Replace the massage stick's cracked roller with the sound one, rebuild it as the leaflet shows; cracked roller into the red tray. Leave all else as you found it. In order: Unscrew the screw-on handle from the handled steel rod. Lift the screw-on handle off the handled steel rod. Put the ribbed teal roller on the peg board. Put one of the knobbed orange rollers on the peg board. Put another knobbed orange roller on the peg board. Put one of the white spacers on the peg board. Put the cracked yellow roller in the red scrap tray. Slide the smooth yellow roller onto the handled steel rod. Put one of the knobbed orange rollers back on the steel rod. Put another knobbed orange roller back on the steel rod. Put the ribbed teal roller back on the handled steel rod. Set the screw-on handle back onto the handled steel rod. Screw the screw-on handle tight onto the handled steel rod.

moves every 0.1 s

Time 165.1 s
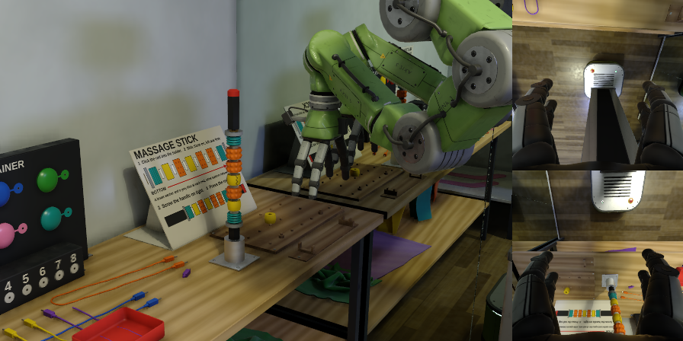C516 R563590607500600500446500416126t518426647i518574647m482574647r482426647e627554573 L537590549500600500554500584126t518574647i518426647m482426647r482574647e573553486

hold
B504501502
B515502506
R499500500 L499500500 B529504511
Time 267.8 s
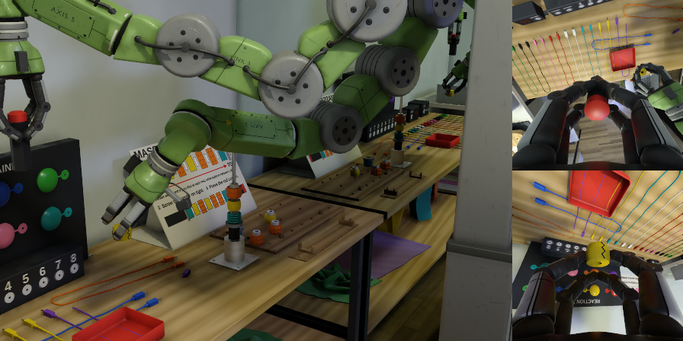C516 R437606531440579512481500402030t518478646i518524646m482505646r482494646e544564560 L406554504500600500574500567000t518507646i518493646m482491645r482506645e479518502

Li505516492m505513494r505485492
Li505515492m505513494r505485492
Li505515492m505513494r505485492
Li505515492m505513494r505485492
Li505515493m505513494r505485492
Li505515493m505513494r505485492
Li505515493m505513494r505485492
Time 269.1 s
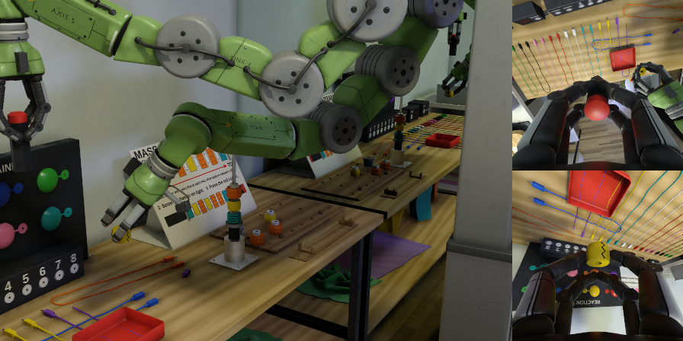C516 R437607531440579511481500402030t518478646i518524646m482505646r482494646e543564560 L406554504500600501574500567000t518507646i518493646m482491645r482506645e479518502

R502514501e499516500 L502514501i505515492m505513494r505485492e498516500
R502520501e499521500 L502520501i505515492m505513494r505485492e498521500
R501523500e499521499 L502523501i505515492m505513494r505485492e499524500
R501528500e499522499 L502527500i505515492m505513494r505485492e499529500
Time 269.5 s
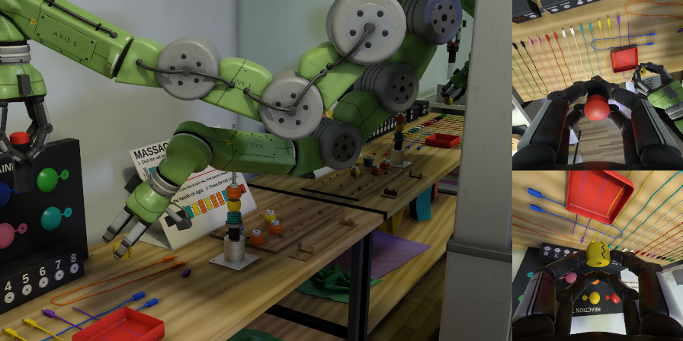C516 R437617531440579511481500402030t518478646i518524646m482505646r482494646e544572560 L406565504500600500574500567000t518507646i518493646m482491645r482506645e479527502

R502525500e499522500 L502525500i505515492m505513494r505485492e499526500
R502522501e499522500 L503522500i505515492m505513494r505485492e499524500
R502521501e499521500 L503520501i505515492m505513494r505485492e499523500
R502520501e499520500 L503520501i505515492m505513494r505485492e498522500
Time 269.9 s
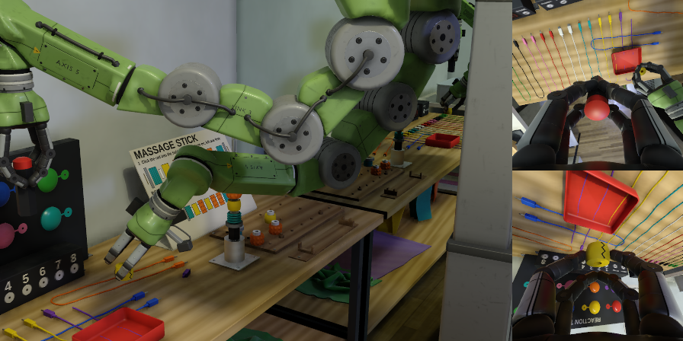C516 R437627531440579511481500402030t518478646i518524646m482505646r482494646e544582560 L406575504500600501574500567000t518507646i518493646m482491645r482506645e479538502

R501519500e499519499 L502519501i505515492m505513494r505485492e498521500
R501519500e498520499 L502519500i505515492m505513494r505485492e498521500
R501520500e499521499 L502520500i505515492m505513494r505485492e498521500
R501522501e499522500 L502522500i505515492m505513494r505485492e498523500
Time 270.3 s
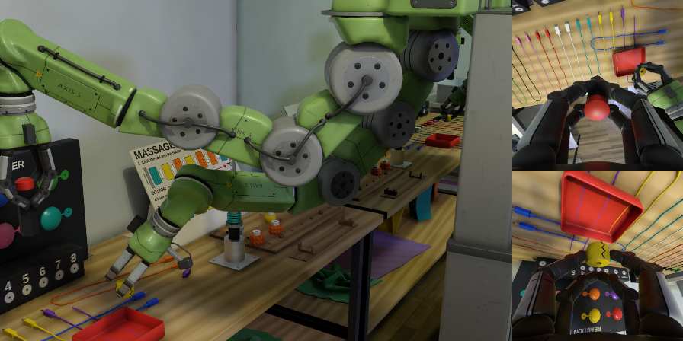C516 R437637531440579511481500402030t518478646i518524646m482505646r482494646e544592560 L406585504500600500574500567000t518507646i518493646m482491645r482506645e479547502

R502522501e499522500 L502521501i505515492m505513494r505485492e498523500
R502520500e499521500 L502520501i505515492m505513494r505485492e498522500
R502518500e499520499 L502518500i505515492m505513494r505485492e498520500
R501515500e498519499 L502514500t499490495i505515492m505513494r505485492e498517500
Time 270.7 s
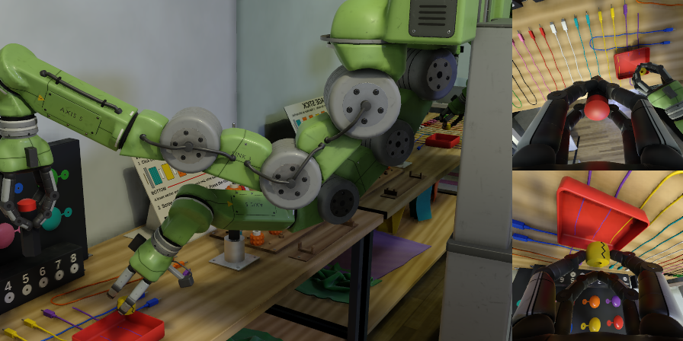C516 R437646531440579511481500402030t518478646i518524646m482505646r482494646e544601560 L406594504500600500574500567000t518507646i518493646m482491645r482506645e479556502

R501509501e498513499 L502508500i505515492m505513494r505485492e498511500
Li505515492m505513494r505485492e499505500
Li505515493m505513494r505485492
Li505515493m505513494r505485492
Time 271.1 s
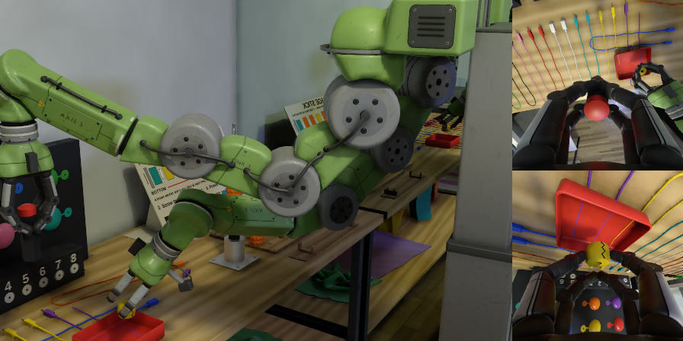C516 R437647531440579511481500402030t518478646i518524646m482505646r482494646e543605560 L406595504500600501574500567000t518507646i518493646m482491645r482506645e479559502

R502500500 Li505515493m505513494r505485492
Li505515492m505513494r505485492
R500501500 Li505516492m505513494r505485492
R497506501 Li505516492m505513494r505485492
R494512501500499501500 Li505515492m505513494r505485492
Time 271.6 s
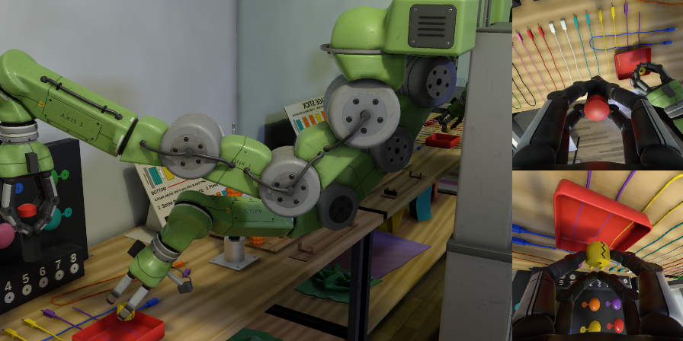C516 R436649531440579512481500402030t518478646i518524646m482505646r482494646e543604560 L406595504500600501574500567000t518507646i518493646m482491645r482506645e479559502

R493521500 Li505515492m505513494r505485492
R495527500 Li505515492m505513494r505485492
R498525500 Li505515492m505513494r505485492
R500519501 Li505515492m505513494r505485492
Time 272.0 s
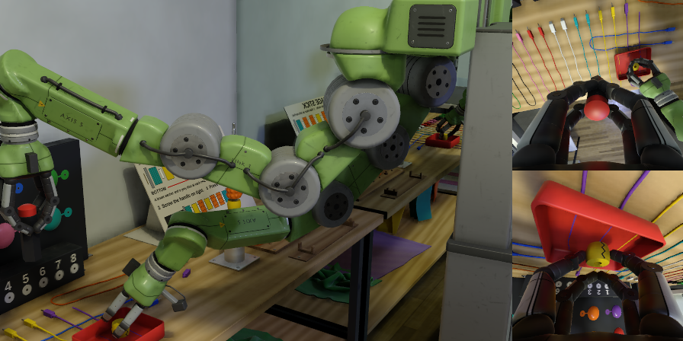C516 R433659531439579511482500402030t518478646i518524646m482505646r482494646e541603559 L406595504500600500574500567000t518507646i518493646m482491645r482506645e479559502

R502512501 Li505515493m505513494r505485492
R502507500 Li505515493m505513494r505485492
Li505515492m505513494r505485492
Li505516492m505513494r505485492
